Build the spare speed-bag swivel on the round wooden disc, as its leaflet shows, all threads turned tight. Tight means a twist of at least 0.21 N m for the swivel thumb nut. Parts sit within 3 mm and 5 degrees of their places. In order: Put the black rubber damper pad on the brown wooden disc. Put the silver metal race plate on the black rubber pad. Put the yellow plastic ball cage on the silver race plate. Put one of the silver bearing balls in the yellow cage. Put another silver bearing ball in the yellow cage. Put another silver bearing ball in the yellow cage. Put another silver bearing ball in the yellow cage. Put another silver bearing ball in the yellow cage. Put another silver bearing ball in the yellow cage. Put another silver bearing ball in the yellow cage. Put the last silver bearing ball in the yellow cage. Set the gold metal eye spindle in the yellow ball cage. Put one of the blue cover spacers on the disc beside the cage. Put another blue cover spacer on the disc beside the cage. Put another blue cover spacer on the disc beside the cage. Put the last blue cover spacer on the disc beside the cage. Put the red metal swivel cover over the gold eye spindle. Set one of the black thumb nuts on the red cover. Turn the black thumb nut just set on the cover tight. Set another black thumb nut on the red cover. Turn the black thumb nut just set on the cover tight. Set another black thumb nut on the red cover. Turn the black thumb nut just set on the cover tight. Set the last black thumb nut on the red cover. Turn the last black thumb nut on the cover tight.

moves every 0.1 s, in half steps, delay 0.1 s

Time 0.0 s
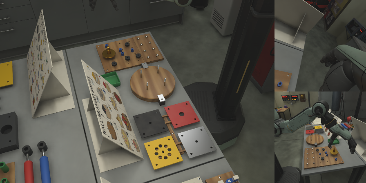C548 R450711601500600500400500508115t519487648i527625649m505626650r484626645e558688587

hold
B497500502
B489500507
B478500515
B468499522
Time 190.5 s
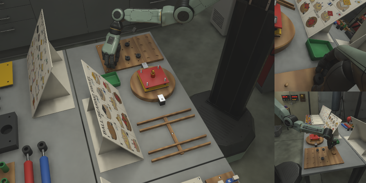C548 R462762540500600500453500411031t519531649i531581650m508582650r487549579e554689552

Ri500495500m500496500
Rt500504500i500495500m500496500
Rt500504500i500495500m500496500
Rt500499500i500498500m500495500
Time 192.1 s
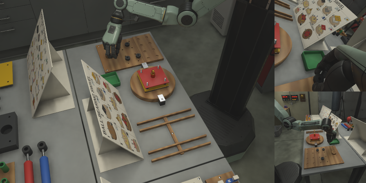C548 R467740536499600500453500412020t520536649i531574650m508577649r487550570e562697549

R576480448i498494498
R581494446
R584500445499500497500
R585502443
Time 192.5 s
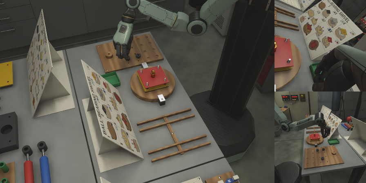C548 R484736525499600500453500412020t520536649i531574650m508577649r487551568e577707543

R585502443
R584502445
R584502445
R583502442
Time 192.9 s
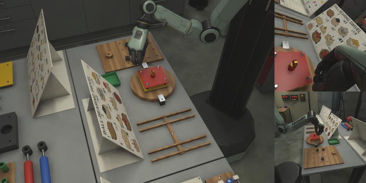C548 R503736512500600500453500412020t520536649i530574650m508577649r487551568e593715538

R582502444
R584502445
R575506450
R564518458
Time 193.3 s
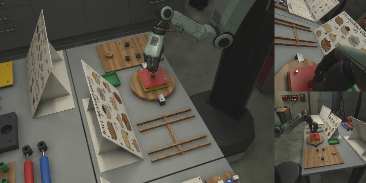C548 R521736500500600500453500412020t520536649i530574650m508577649r487551568e608719535

R544528470
R521532485
R506526496
R502512501
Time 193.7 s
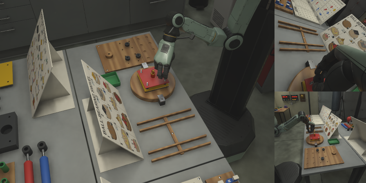C548 R529742494500600500453500412020t520536649i530574650m508577649r487551568e616720535

hold
R500500500
hold
R500502500
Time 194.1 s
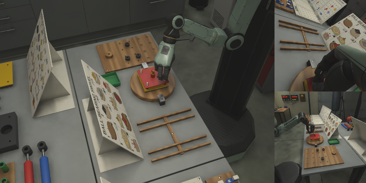C548 R529743494500600500453500412020t520536649i530574650m508577649r487551568e616720535

R500506500
R500508500
R503510499
R503510499
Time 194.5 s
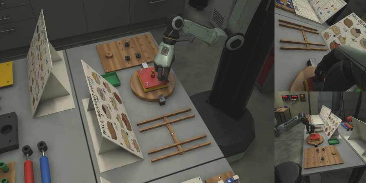C548 R529745494501600500453500412020t520536649i530574650m508577649r487551568e617720535

R500508500
R500508500
R500508500
R500506500
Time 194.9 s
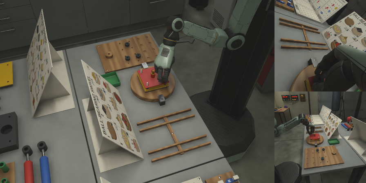C548 R529746494500600500453500412020t519536649i530574650m508577649r487551568e618720535

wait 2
Rt501509498i500496499m499496499r500501500
Rt500503499i500498499m500498499
Rt500499500i500501500m500501500r500499500
Rr500499500
Rt500499500i500501500m500501500
Rt500499500i500501500m500501500
Rt500497500i500503500m500503500
Rt500496500i500504500m500504500
Rt500497500r500500501
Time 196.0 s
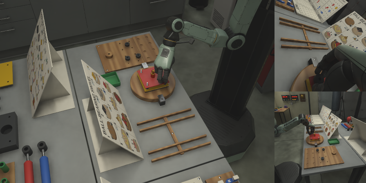C548 R529747494500600500453500412027t519533649i531578650m508580650r487550568e618720535

Ri500503500m500501500r500499506
R505500498r500497507
R529500488r500498508
R548500482r500499506
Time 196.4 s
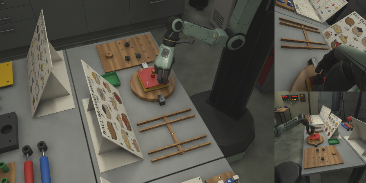C548 R530747494500600500453500412032t519531649i531581650m508582650r487548574e621720535

R528500511r500501505
R489500545
R449502547
R422504534m498490498
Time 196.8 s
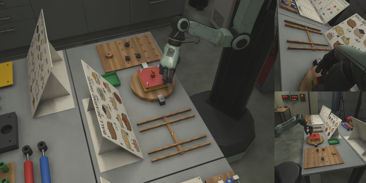C548 R534747497500600499454499411038t519530649i531581650m510594652r487549579e620720536

R432504503m498485497
R464502471i497491499m499495499
R512498449i499497499m500501500
R551498447
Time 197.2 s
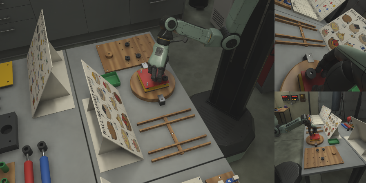C548 R523747495501600499453500412031t519530649i530581650m508580649r487549580e613720534

R568498473t501501500i501501500
R568500503t510509500
R531502536t506507499
R489502556t501502500
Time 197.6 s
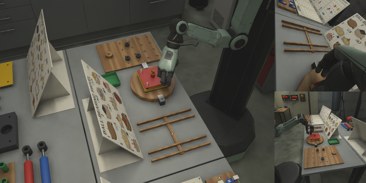C548 R536747492500600500453500412032t519530649i531582650m508582650r487549580e625720536

R449500549
R424504535t499499500m498490498
R433504502m498485497
R462502472i497490499m500495499
